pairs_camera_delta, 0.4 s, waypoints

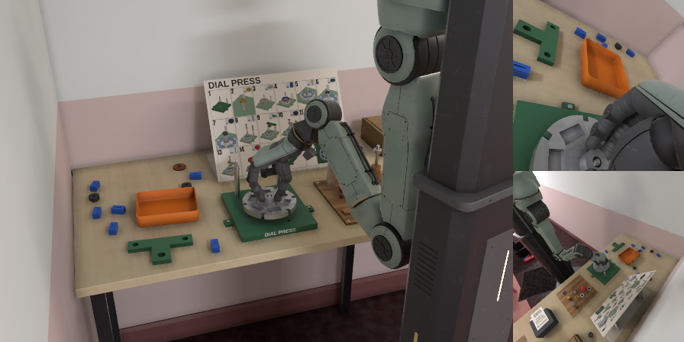R 34 60 1450, 0 87 49, -96 -13 23, 21, tips 19 35 148, 31 74 149, 7 77 150, -13 52 68. Base. Camera 1588, -1 -88 -47

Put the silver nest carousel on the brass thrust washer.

position x=+0 y=+12 z=+6 grip=-15 thumb thumb_x=+4 thumb_y=+34 thumb_z=-13 index index_x=-3 index_y=-16 index_z=-6 middle middle_x=+0 middle_y=-19 middle_z=-9 ring ring_x=+0 ring_y=+0 ring_z=+0 | base forward=+0 left=+0 turn_left=+0.0
